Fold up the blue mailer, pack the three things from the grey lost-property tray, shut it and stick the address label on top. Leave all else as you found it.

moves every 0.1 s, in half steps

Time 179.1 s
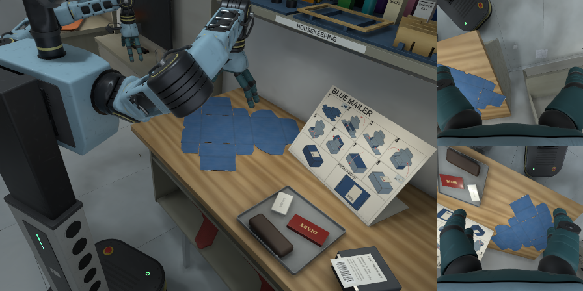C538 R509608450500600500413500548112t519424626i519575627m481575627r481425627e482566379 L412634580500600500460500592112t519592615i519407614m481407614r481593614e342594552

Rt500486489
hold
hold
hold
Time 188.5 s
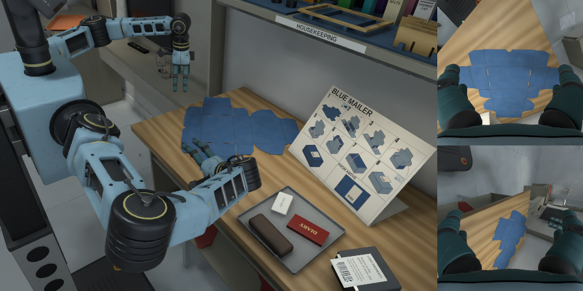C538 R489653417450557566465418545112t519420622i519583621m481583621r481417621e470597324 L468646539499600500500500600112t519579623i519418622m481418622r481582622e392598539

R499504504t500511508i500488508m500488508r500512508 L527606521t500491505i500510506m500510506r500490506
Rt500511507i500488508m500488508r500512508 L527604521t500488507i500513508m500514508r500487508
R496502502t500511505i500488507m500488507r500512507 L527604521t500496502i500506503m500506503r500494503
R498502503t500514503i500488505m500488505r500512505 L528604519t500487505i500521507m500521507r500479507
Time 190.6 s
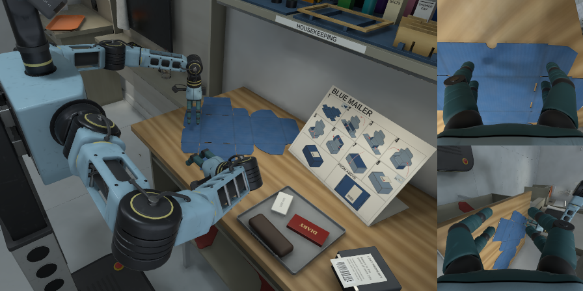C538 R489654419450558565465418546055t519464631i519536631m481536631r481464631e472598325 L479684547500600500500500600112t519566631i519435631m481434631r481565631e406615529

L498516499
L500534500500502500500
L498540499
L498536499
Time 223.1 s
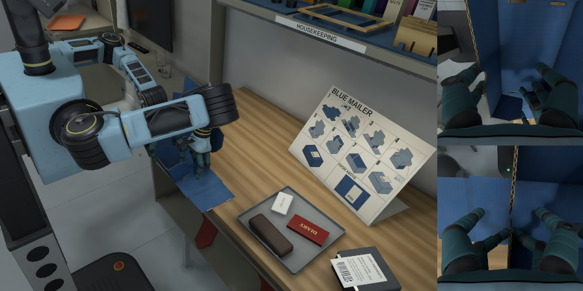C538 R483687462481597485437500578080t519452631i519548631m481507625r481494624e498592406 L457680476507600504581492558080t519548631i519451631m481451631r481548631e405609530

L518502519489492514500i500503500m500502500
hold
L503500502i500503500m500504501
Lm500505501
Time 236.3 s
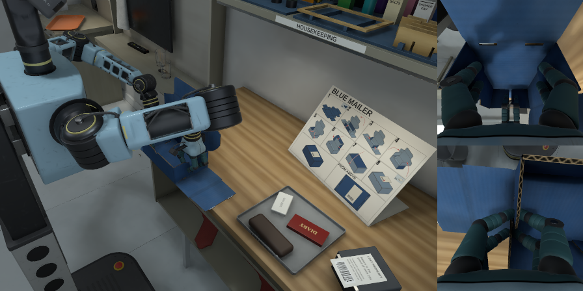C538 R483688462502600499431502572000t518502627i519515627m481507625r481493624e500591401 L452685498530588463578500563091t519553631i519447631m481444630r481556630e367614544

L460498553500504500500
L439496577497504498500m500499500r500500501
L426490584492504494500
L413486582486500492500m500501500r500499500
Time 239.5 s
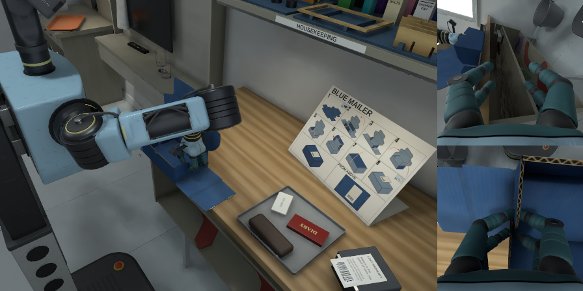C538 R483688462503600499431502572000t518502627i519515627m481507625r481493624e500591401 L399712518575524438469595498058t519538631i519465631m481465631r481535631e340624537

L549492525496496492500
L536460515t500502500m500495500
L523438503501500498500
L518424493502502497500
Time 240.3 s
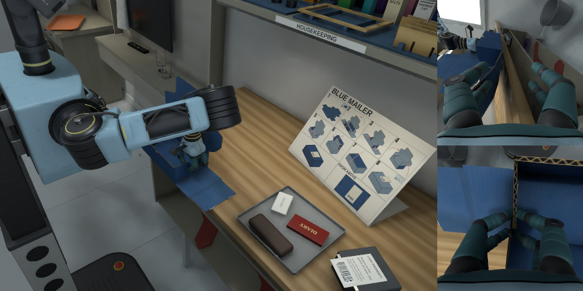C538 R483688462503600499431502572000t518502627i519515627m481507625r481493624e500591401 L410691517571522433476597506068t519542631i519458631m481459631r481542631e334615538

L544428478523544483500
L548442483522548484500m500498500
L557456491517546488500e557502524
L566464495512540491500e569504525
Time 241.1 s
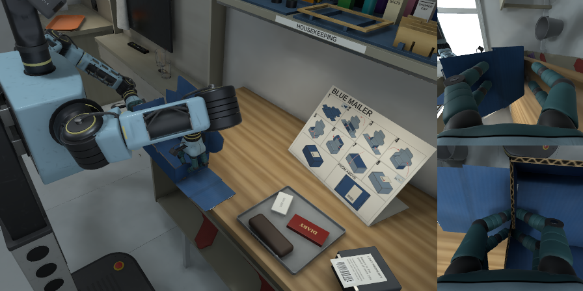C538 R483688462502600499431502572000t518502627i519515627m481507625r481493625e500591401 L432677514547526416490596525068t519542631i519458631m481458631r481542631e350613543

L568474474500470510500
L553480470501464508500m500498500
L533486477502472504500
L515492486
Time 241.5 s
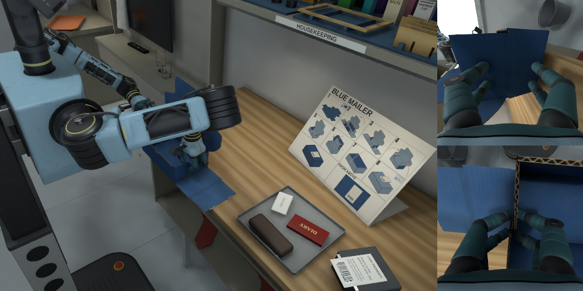C538 R483688462503600499431502572000t518502627i519515627m481507625r481493624e500591401 L441674510560529425482596522068t519542631i519458631m481458631r481542631e348612543

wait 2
Lm500501500
hold
L508498489505500504500
L520494477513502510500
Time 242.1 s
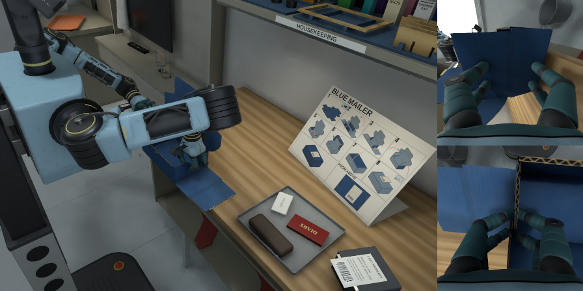C538 R483688462503600499431502572000t518502627i519515627m481507625r481493624e500591401 L442674510560530426481596523068t519542631i519458631m481457631r481542631e347612543

L530492467522502517500i500500499
L532494464529502525500
L530498467535502529500
R499510494 L525502471545502534500
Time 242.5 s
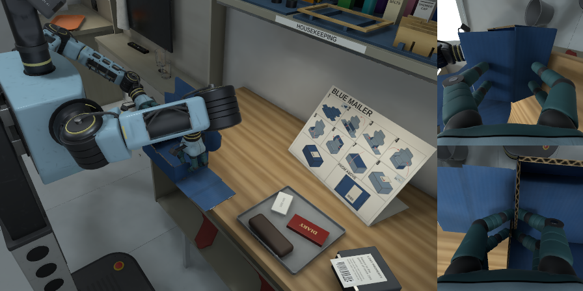C538 R483688462503600499431502572000t518502627i519515627m481507625r481493624e500591401 L446674505554548431470588537067t519542631i519458631m481458631r481542631e351607544

R498510493 L521506476551502539500e564434508
R498510493500502500500 L519506479554502541500e580426503
R497508490 L516508482554502541500e592426497
L515510484556502542500e607428488
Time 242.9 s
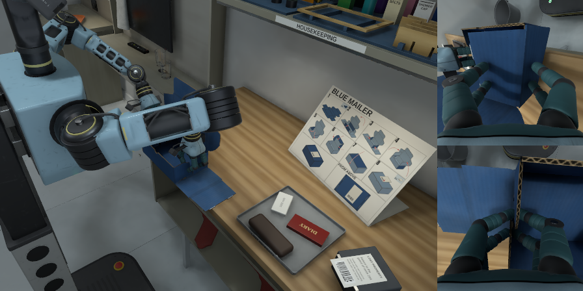C538 R483688462503600499431502573000t518502627i519515627m481507625r481493624e500591400 L449675502539576449453565560068t519542631i519458630m481458631r481542631e363596545

R494510491498502499500 L512516484556502542500e616442480
L512518487557502541500e620456471
R495510494500502500500 L511520488557502541500e627460458
R496510492500502500500 L511520488557502541500
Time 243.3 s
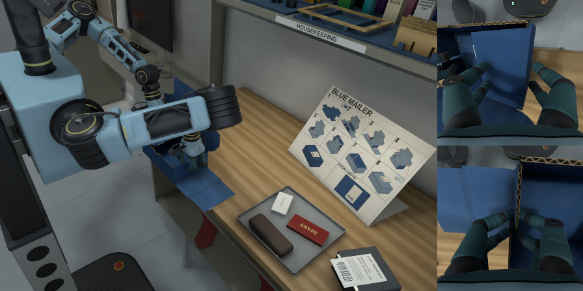C538 R482688461503600499432503573000t518502627i519515627m481507625r481493624e500591401 L451679500517596477443529577068t519542631i519458630m481458631r481542631e382586541

L508516489547502533500i500500501
R496508492 L506508492530502520500
hold
hold
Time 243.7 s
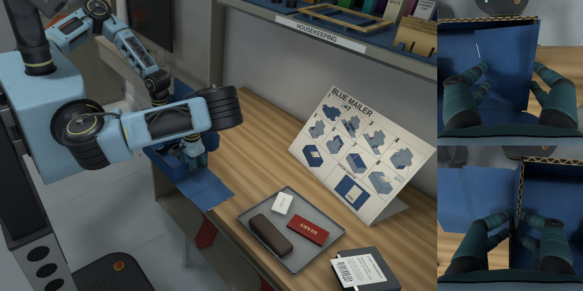C538 R482688461503600499433502574000t518502627i519515627m481507625r481493624e500590401 L452681499503600497441504581068t519542631i519458631m481458631r481542631e396583534

hold
hold
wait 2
L498502499
L496504499
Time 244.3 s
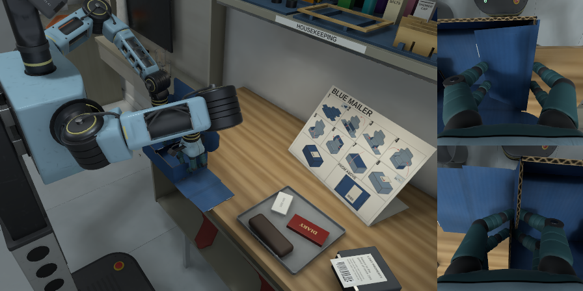C538 R482688461503600499433502574000t518502627i519515627m481507625r481493624e500590401 L452681499502600497441504581068t519542631i519458631m481458631r481542631e396583534

hold
Li500501500
L498500499
hold
Lm500501500
Lt500495500i500505500m500505500r500496500
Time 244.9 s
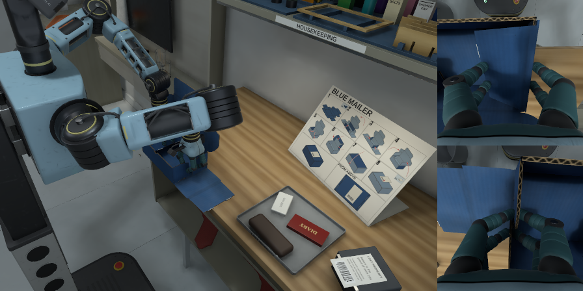C538 R482688461503600499433502574000t518502627i519515627m481507625r481493624e500590401 L452681499502600497441504581068t519542631i519458631m481458631r481542631e396583534

R496510495 L497504500502500501500
R496510495500502500500 L495510504503502502500t500495500m500505500
L495516506t500495500i500505500m500505500r500496500
L494520508t500495500m500505500r500495500
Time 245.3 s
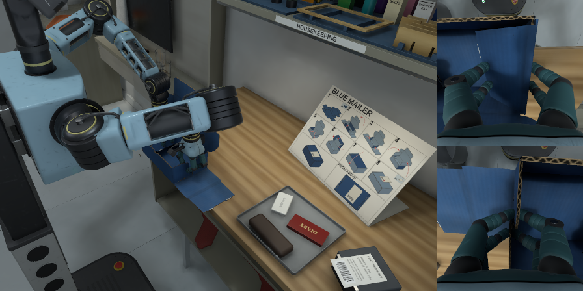C538 R482688461502600499433502575000t518502627i519515627m481507625r481493624e500590400 L451683500501600498442502581059t519535631i519460631m481461631r481537631e397583534

L491524508t500495500i500500499m500501500
L491524508t500495500i500499500m500499500r500495500e496524509
L491524508t500495500i500499500m500499500r500495500e494528511
L491524508t500495500r500495499e494530511
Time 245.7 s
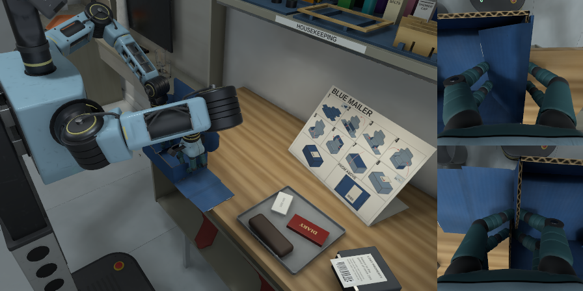C538 R482688461502600499434502575000t518502627i519515627m481507625r481493624e500591400 L450687502501600498442502581054t519529631i519459631m481461631r481532632e396587535

L491522508t500495500r500495499e492528511
L491520508t500495500r500495500e493528510
L491516508t500495500r500495500e490526510
L491512508t500495500r500495500e487522510
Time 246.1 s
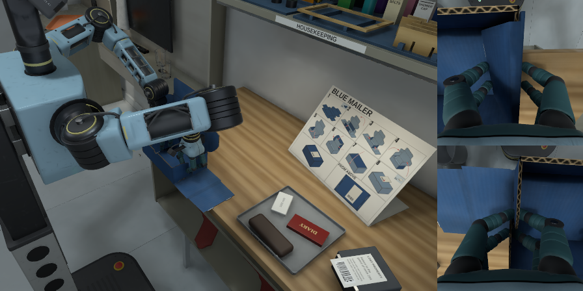C538 R482688461502600499434502575000t518502627i519515627m481507625r481493624e500591400 L449691503501600498442502581048t519523631i519459631m481461631r481527631e395591537

L494508508t500495500r500495500e488520509
L494504508t500495500r500495500e488522509
L492502507t500495500r500495500e490518507
L494500505t500495500r500495500e491514506
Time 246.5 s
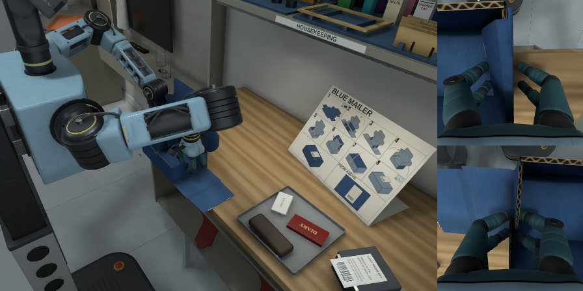C538 R482688461502600499434502575000t518502627i519515627m481507625r481493624e500591400 L448691505501600498442502581043t519517631i519458631m481460631r481521631e392594538

L495502504t500495500r500495500e491512506
Lt500495500i500501500m500501500r500495500
Lt500495500m500501500r500495500
Lr500495500
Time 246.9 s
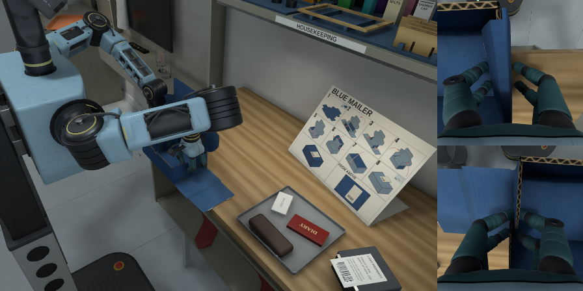C538 R482688461502600499434502575000t518502627i519515627m481507625r481493624e500591400 L447692505501600498442502581037t519511631i519458631m481460631r481516631e391595539

Li500501500m500501500r500495500
Lr500495500
Lt500494498i500510500m500510500r500492497
Lt500484492i500530495m500529495r500477488
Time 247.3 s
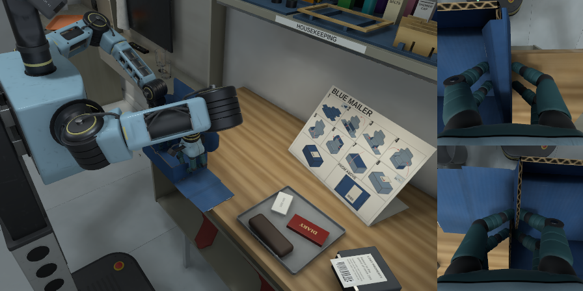C538 R482688461502600499434502575000t518502627i519515627m481507625r481493624e500591400 L447692505501600498442502581034t519509631i519459631m481460631r481511631e391596539

Lt500475484i500545485m500545484r500466475
L500498497t500476483i500543483m500542482r500466473
Lt500478485i500536486m500535485r500468475
Lt500481489i500528486m500528486r500472479
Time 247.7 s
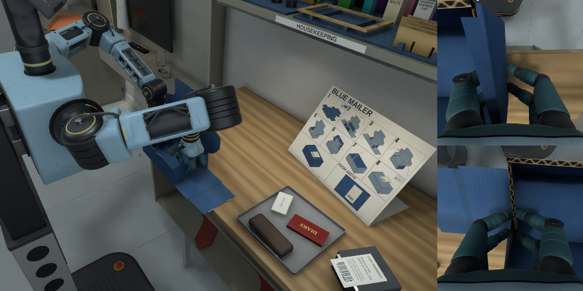C538 R481688461502600499433502575000t518502627i519515627m481507625r481493624e500591400 L447692506501600498442502581003t519498625i519479628m481481628r481500625e391596539

Lt500485492i500523490m500523490r500477484
Lt500494497i500509497m500509497r500491495
Lt500501499i500499500m500499500r500501499
Lt500503499i500498500m500498500r500503500
Lt500505500i500496500m500496500r500505500
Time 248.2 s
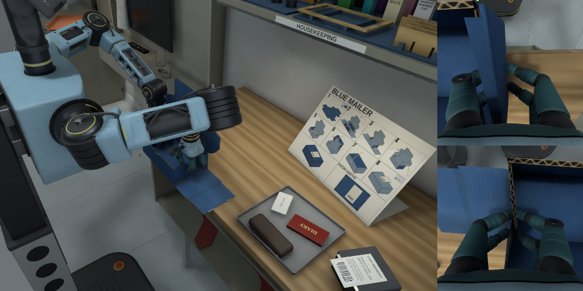C538 R481688461502600499433502575000t518502627i519515627m481507625r481493624e500591400 L447692506501600498442502581007t519501626i519477629m481479628r481502626e391596539

Lt500525503i500482501m500482501r500525503
Lt500537504i500477502m500477502r500536503
Lt500531503i500484502m500484502r500531503
Lt500515502i500495501m500495501r500516502
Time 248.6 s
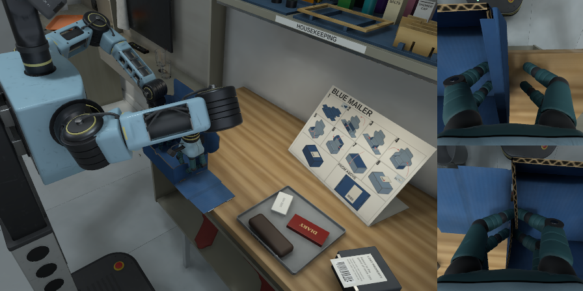C538 R482688460502600499434502575000t518502627i519515627m481507625r481493624e500591400 L447691505501600498442502581050t519528630i519461630m481463630r481526630e391595539

Li500504501m500504501
Li500506500
hold
L498498499
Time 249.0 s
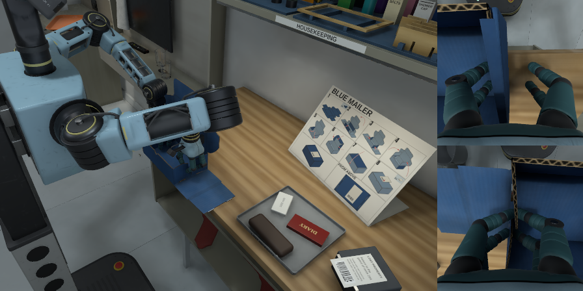C538 R482688460502600499434502575000t518502627i519515627m481507625r481493624e500591400 L447691505501600498442502581058t519536631i519462631m481463631r481536631e391595539

L498476496500498500500
L498448493500496500500
L497426490
L494418491502496501500
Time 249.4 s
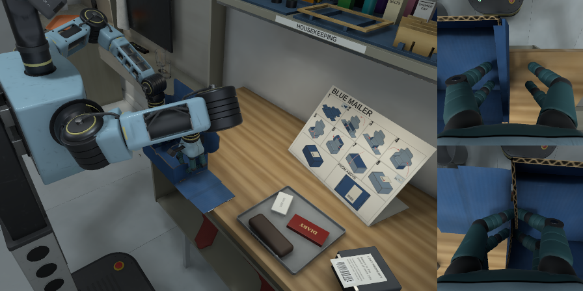C538 R481688461502600499433502575000t518502627i519515627m481507625r481493624e500591400 L447684504502600498440502580056t519536631i519464631m481464631r481536631e389592540

L490422500
L483432512
L476454525497498500500
L473478532496498499500
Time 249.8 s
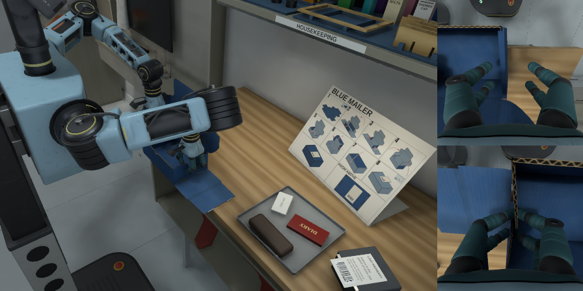C538 R482688460502600499433502575000t518502627i519515627m481507625r481493624e500591400 L445672506502600499439502579056t519536631i519464631m481464631r481536631e382587541

L479494524
L488500513498500499500
hold
hold
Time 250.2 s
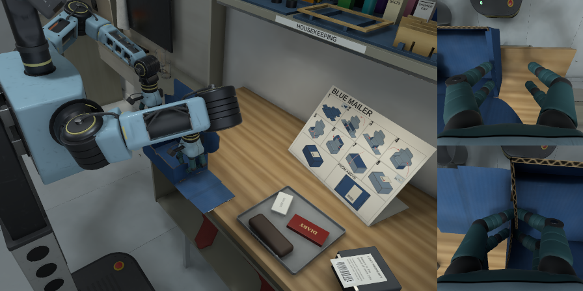C538 R481688461502600499433502575000t518502627i519515627m481507625r481493624e500591400 L442672510503600497439504579056t519536631i519464631m481464631r481536631e377588542

hold
hold
hold
L501498498
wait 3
Rt500499500i500490496m500493496r500507496 L497508498
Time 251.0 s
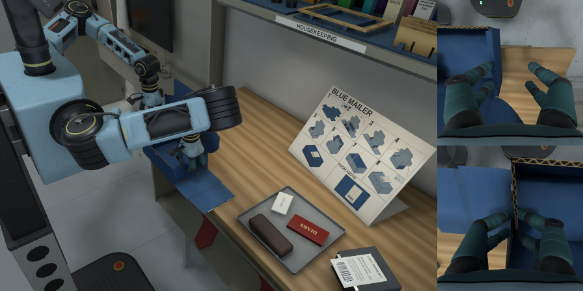C538 R481688461502600499433502575000t518502627i519515627m481507625r481493624e500591400 L442672509502600497439504579056t519536631i519464631m481464631r481536631e377587542

Rt500499500i500499500m500499500r500501500 L495516496
Rt500498500i500502500m500502500r500498500 L495520496
R500502497t500498500i500505501m500504501r500496501 L497520498e508504499
R500478497t500487501i500511501m500511502r500489502 L498518499e512502497
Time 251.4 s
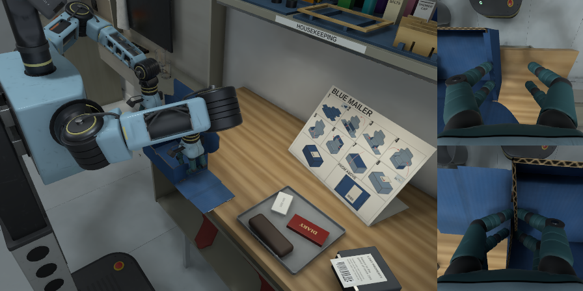C538 R481689460502600499433502575001t518499627i519516628m481509625r481491625e500591400 L442674509502600497439504579056t519536631i519464631m481464631r481536631e378588542

R498448499t500470503i500526503m500529505r500470505 L498520499
R500430497t500467504i500529503m500532505r500467506 L497526500502498501500
R503424490502500501500t500472502i500520502m500523503r500476504 L497528500i500500501
R515428461515504514500i500507500r500489501 L497526500
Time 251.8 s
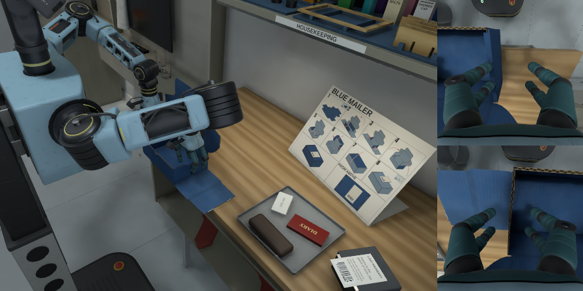C538 R481679459503600500433502575060t518466631i519543631m481537631r481462631e500586396 L442675509504600496439506579055t519536631i519464630m481465630r481536631e378588542

R524434428530506530500i500499500m500504500 Lm500499501
R528444401545508544500t501497500r500499500 Li500500502
R527458385552510547500e453580244 L497522500505500506500
R516484379554516548500r500499500 L497514500
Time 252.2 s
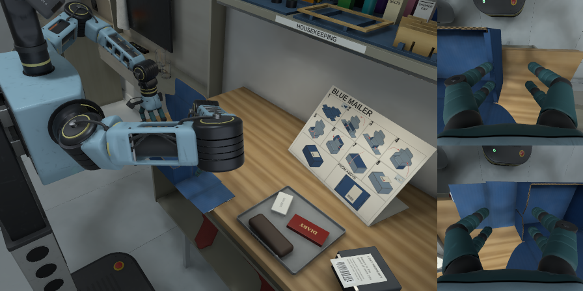C538 R485668445482596522439471574067t519459631i519542631m481541631r481459631e499590361 L442676509505600495439507579055t519536631i519465630m481465630r481536631e377589543

R505510378549524547500 L496506502m500499502
R491534380544528548500 L495504504i500499502m500498502
R483552384541530549500e372554375 Li500498502
R477560385539530547500e387526411 Lm500498501
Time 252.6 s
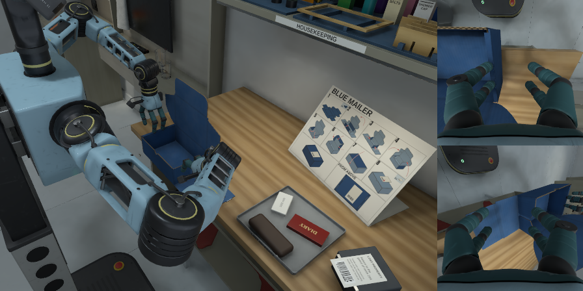C538 R485671428464580549460440569067t519459631i519542631m481541631r481458631e478606329 L442675509504600496439506579055t519536631i519465631m481465631r481536631e377589543

R476562386537530543500m500501500e414498442
R479556399534526538500e445488466
R486548416527522531500e472488484
R492530448518514519500e494492495
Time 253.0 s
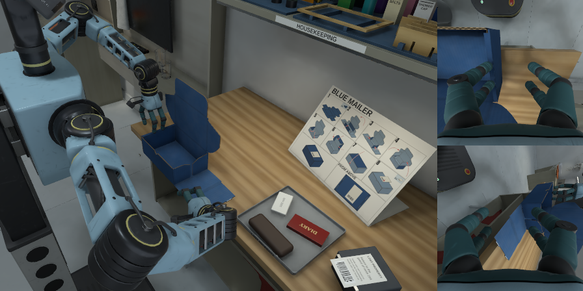C538 R481681408456553573492417556067t519459631i519542631m481542631r481458631e466605322 L442675509503600496439505579056t519536631i519464632m481464631r481536631e378588542

hold
hold
R497500500
hold
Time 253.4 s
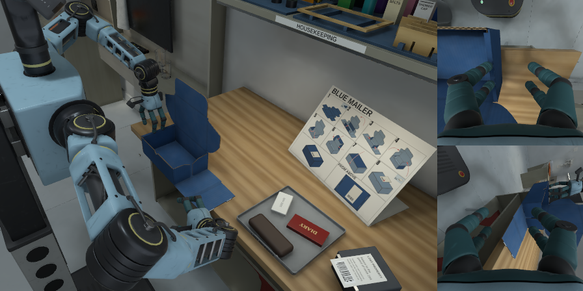C538 R480683405457549576497415553067t519459631i519542631m481542631r481458631e466605322 L442675509503600496439505579056t519536631i519464632m481464631r481536631e378589542

hold
R498540503508502506500e545506527 Li500499500
R498584506518504509500
R501616508523506510500e615544593 Li500500499m500499500
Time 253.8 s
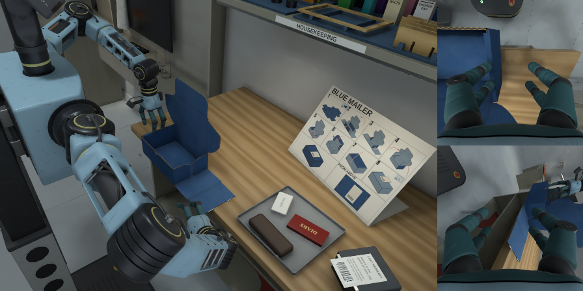C538 R480688405456543578500412548067t519459631i519542631m481542631r481458631e472606326 L442675509503600497438505579056t519536631i519464632m481464632r481536631e378588542

R506626509524506508500e605576607
R508622513524508508500e573604603 L497508500
R510608523524508508500e538620592
R525574537520508507500e518600576 Li500500501
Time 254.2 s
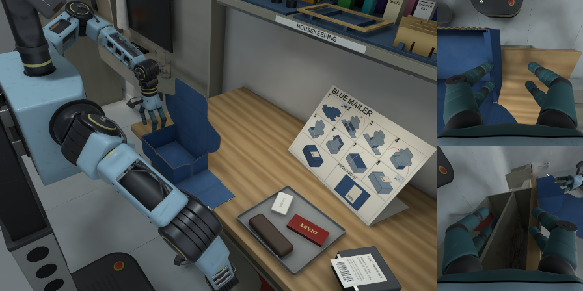C538 R482711408456527586508406533067t519459631i519542631m481542631r481458631e488621343 L442675509503600497439505579056t519536631i519464630m481464631r481536631e378588542

R539534547515506506500e510566560
R537492543
R524460531504502501500
R509438522
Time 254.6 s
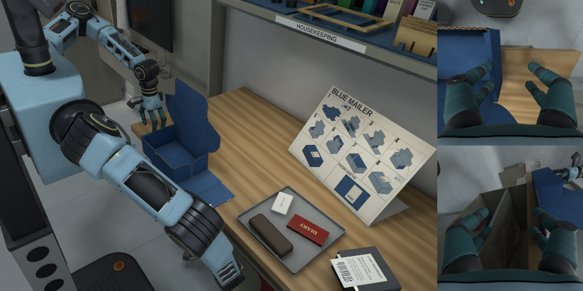C538 R488709415457521588510405528067t519459631i519542631m481542631r481458631e489628350 L442675509503600497439505579056t519536631i519464631m481464631r481536631e378588542

R497426518502498497500
R490418523503492492500
R487414528505486486500
R485412536509476479500m500500501
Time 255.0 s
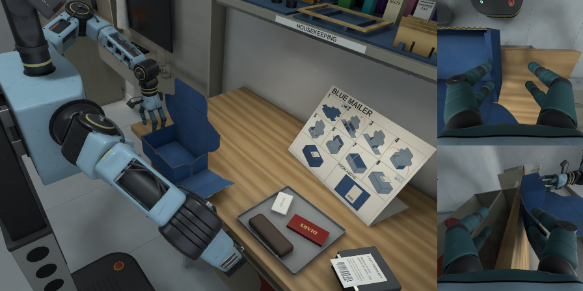C538 R487696418454522586504404526067t519459631i519542631m481541631r481458631e488618343 L442675509503600497439505579055t519536631i519465631m481465631r481536631e378588542

R485416544511464473500
R488428549511456473500
R494444551511452476500m500502500 Li500498501m500497500
R501456558509454482500
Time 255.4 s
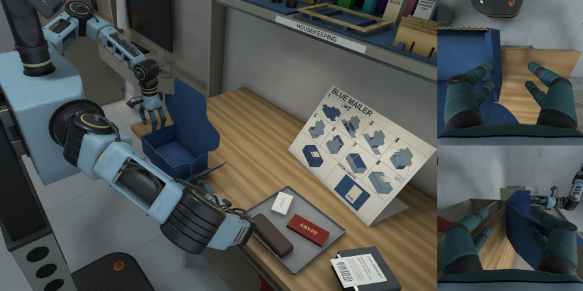C538 R485684426437525574483403519067t519459631i519542631m481540631r481458631e489613343 L442675509503600497438505579055t519536631i519465631m481465631r481536631e378588542

R510464566507460488500m500503500e544502571
R516468578504472495500m500503500e540504573 Li500498501m500496501
R519472585498486499500m500503500e534504568 Li500498501
R510472586494502501500m500503500e524500551 Li500498501
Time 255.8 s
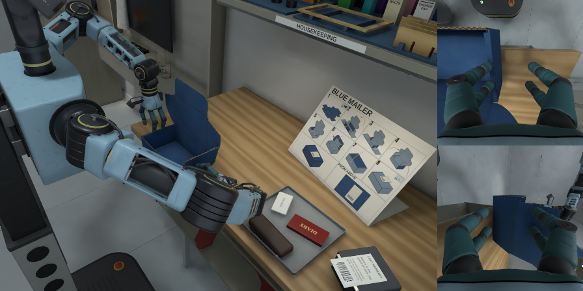C538 R488679439427526563478404514067t519459631i519542631m481542631r481458631e496614354 L442675509503600496439505579056t519536631i519464631m481464631r481536631e378588542

R502472584490518503500
R490476573492530501500
R484480558493536500500
R485486536496528499500 Li500499500
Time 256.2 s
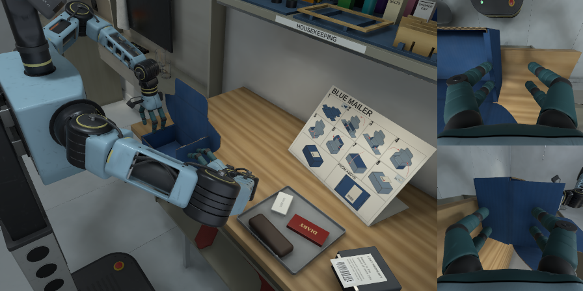C538 R487675451438529573481404522067t519459631i519542631m481543631r481458631e497613356 L442675509503600496439505579056t519536631i519463631m481463631r481536631e378588542

hold
Lm500498500
Rm500500499
Lm500499500
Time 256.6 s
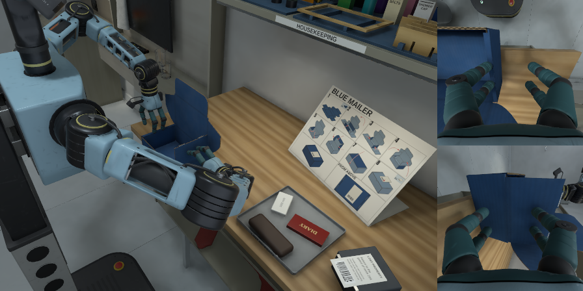C538 R486674453441530575482404523067t519459631i519542631m481543631r481458631e496612354 L442675509503600497438505579057t519536631i519463631m481463631r481536631e378588542

Li500500501
R491498508495500496500m500499500 Lm500499501
R480496523489500492500
R471494535479500484500
